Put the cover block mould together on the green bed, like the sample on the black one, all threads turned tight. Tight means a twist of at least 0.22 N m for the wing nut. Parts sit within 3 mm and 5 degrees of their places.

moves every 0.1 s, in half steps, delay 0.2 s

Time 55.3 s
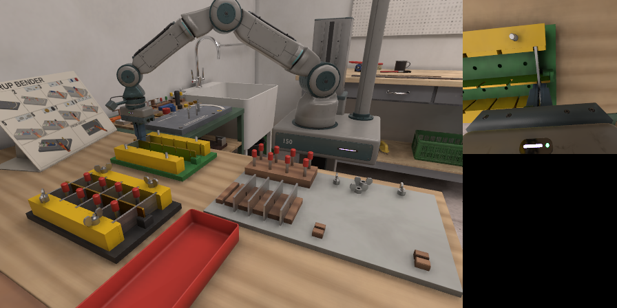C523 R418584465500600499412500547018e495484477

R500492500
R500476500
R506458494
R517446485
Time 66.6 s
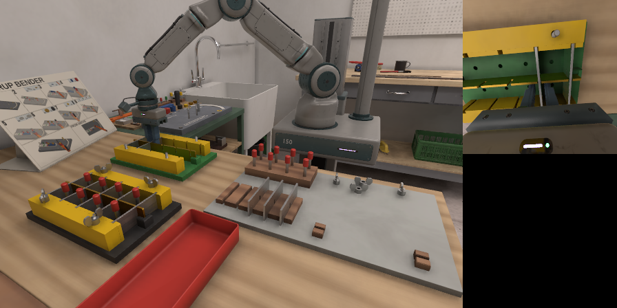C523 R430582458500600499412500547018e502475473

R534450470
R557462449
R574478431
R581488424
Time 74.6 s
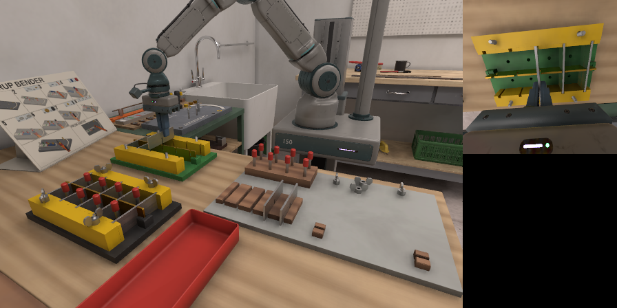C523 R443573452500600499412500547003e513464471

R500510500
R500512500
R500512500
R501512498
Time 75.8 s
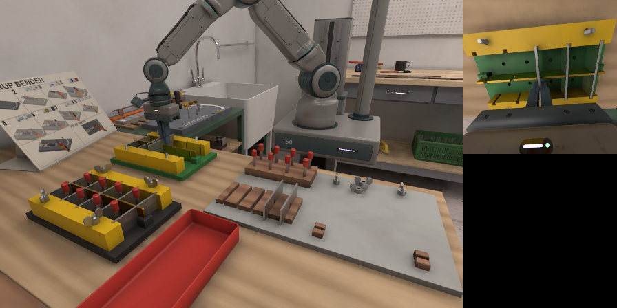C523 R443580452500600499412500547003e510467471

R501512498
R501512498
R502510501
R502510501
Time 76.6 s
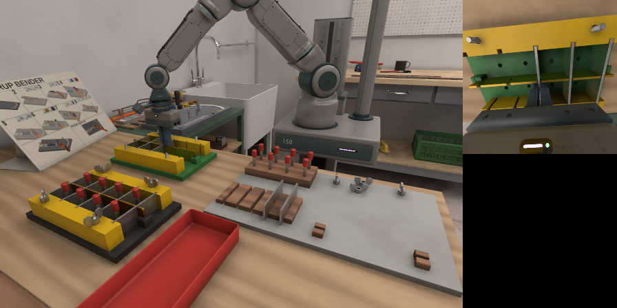C523 R443584452500600499412500547003e508469470

R501502498500500500515
hold
hold
hold
R499490502
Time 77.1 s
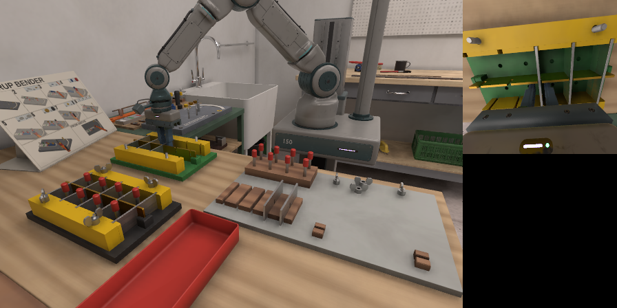C523 R443584451500600499412500547018e508469470

R499474502
R506456494
R518446483
R539450463
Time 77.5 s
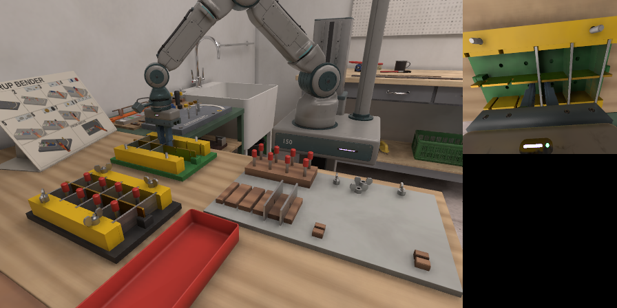C523 R443581452500600499412500547018e511467470

R562466442
R579480427
R586490420
R587494418
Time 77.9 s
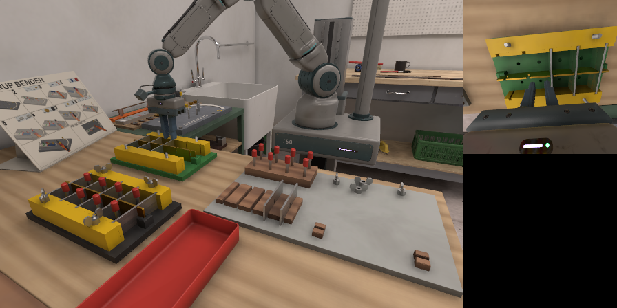C523 R453572443500600499412500547018e520460467

R587498418
R586498420
R586496420
R586496420
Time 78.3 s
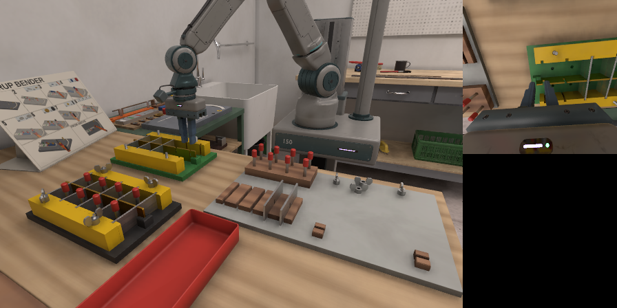C523 R471571426500600500412500547018e530455460

R587496418
R587498418
R587496418
R586496420
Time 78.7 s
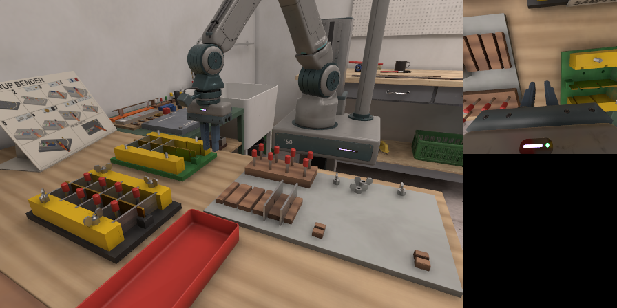C523 R489571410500600500412500547018e538453454

R586496420
R586498420
R587500418
R581508424
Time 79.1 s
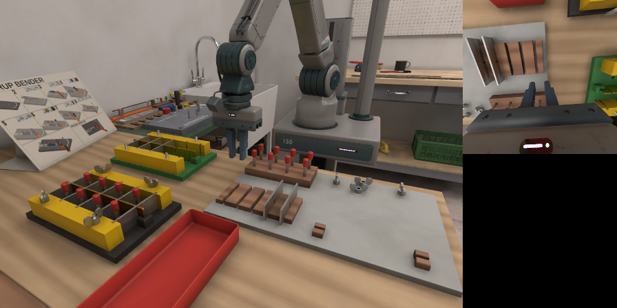C523 R507570394500600500412500547018e545453448

R569518435
R549528455
R523534477
R505530492
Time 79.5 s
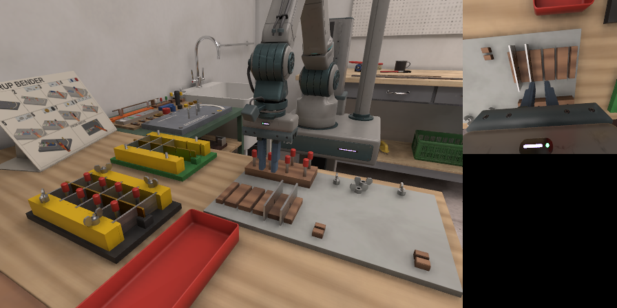C523 R523572380500600500412500547018e549456439

R500518500
hold
hold
hold
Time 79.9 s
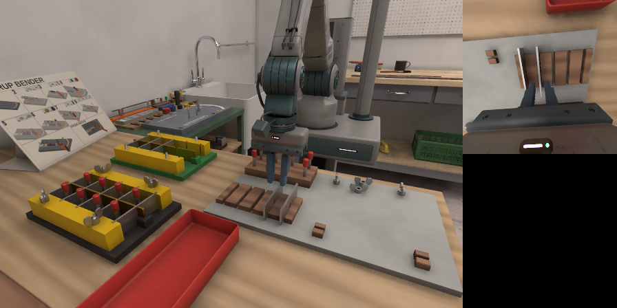C523 R525577378501600500412500547018e548457437

hold
R500500500
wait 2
R500514500
R500530500500502500500
R500540500
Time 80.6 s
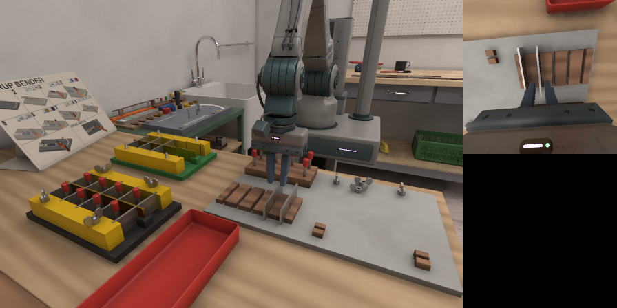C523 R525578378501600500412501547018e548458437

R498538499
R499524502
R500510500499500502500
hold
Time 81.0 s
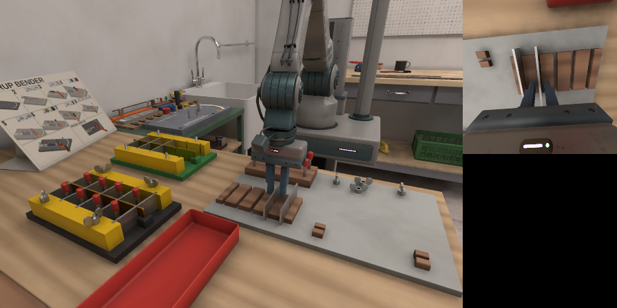C523 R524585378501600500412501548018e546461433

hold
hold
R499500502500500500482
hold
hold
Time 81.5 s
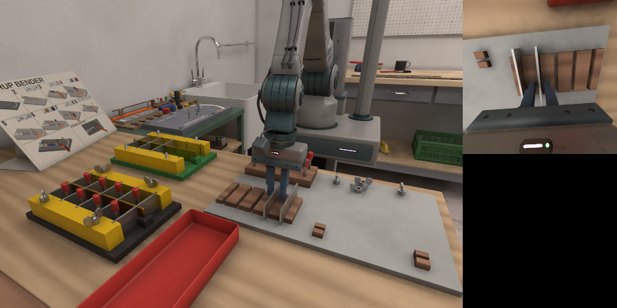C523 R525586378500600500412500548018e546461433

hold
R500498500
R500486500
R499466502
R494438506
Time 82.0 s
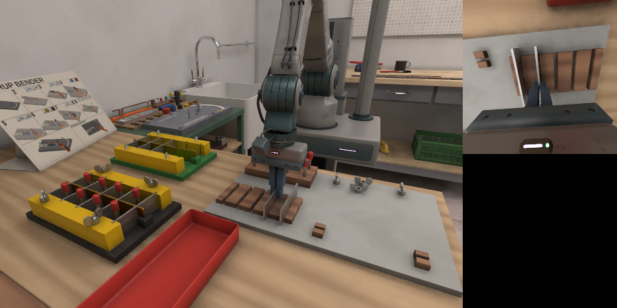C523 R524585378500600500412500548003e547460433

R483416515
R465420535
R448436554
R432462568
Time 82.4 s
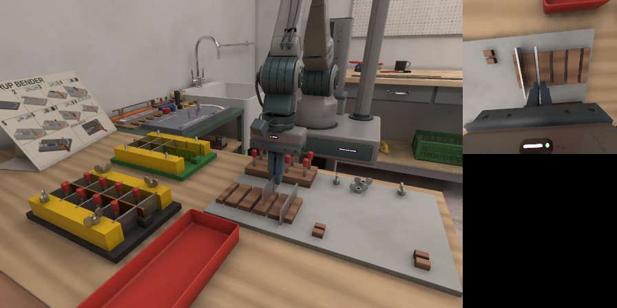C523 R522572380500600499412500548003e549454442

R424480575
R422494578
R421496580
R421498580
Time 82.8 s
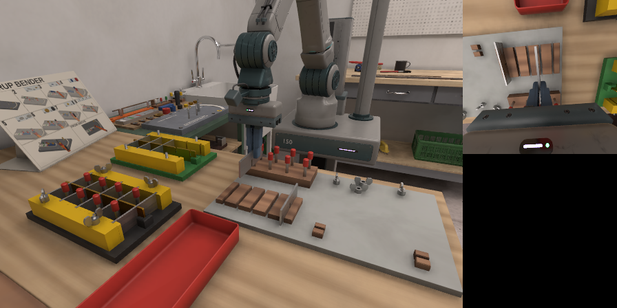C523 R508565394500600499412500548003e546451452

R422496578
R423496576
R422496578
R422498578
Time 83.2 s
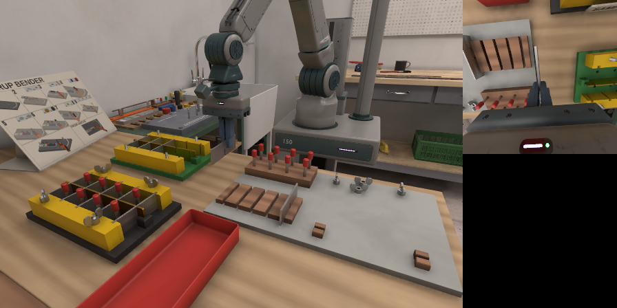C523 R492565410500600499412500548003e541450458

R422498578501498498500
R422496578
R422496578
R423500576
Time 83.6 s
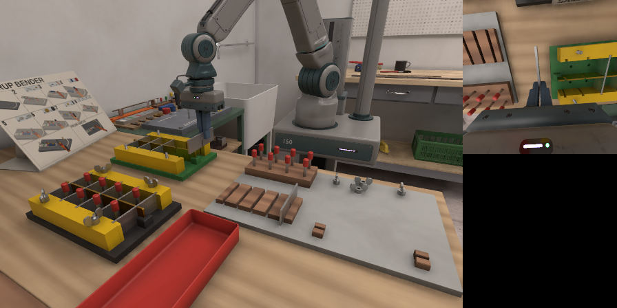C523 R476564425501600500412501547003e534452463

R426506573e457518529
R439516560
R456526545
R477534523
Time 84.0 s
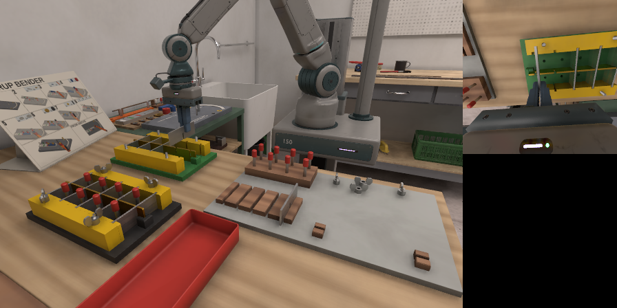C523 R460565441501600500412501547003e525456468

R492534509
R499524502
hold
hold
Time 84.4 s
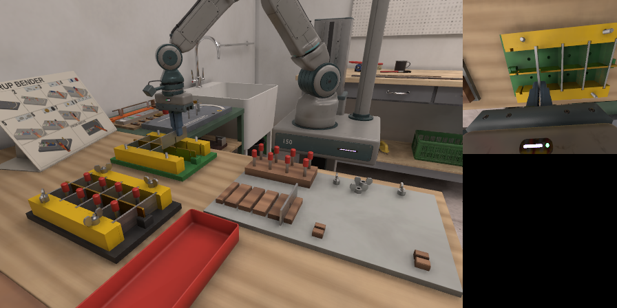C523 R455572445501600500412501547003e521459468

hold
R501500498
hold
hold
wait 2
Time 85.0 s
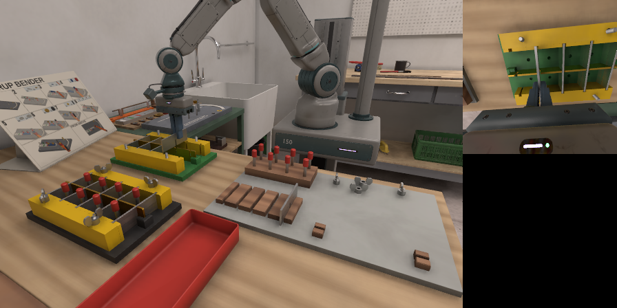C523 R455573445500600500412501547003e521459468

R500500500499500502500
R500504500
R500506500
R500508500
R500510500
R500510500
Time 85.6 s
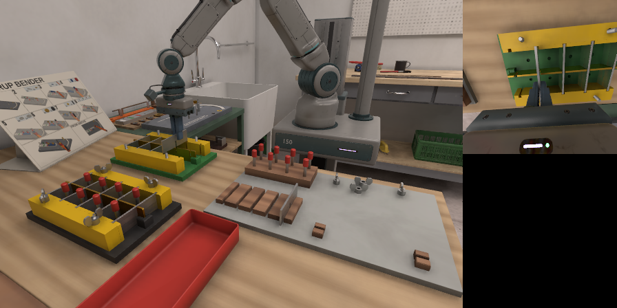C523 R455574445500600499412500547003e520459468

R500510500
R500510500
R500512500
R500512500
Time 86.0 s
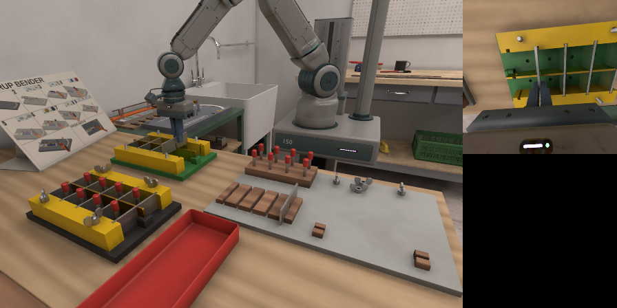C523 R455576445500600499412500547003e519460467

R500510500
R502510501
R502512501
R500512500
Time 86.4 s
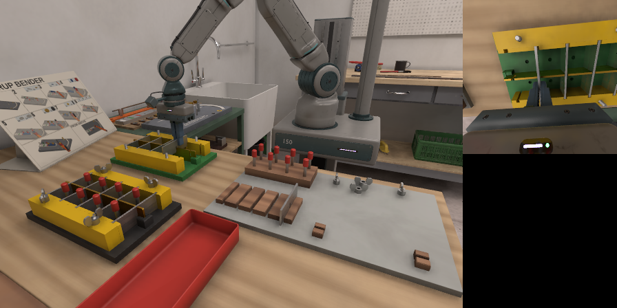C523 R455579445500600499412500547003e518461467

R501510498
R501510498
R500510500
R500512500
